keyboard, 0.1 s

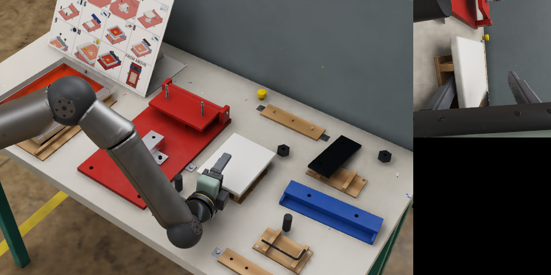R 45 1064 934, 40 17 90, 10 -98 15, 79. Base. Camera 1121, 0 71 70, 100 0 0

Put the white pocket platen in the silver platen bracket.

> x13
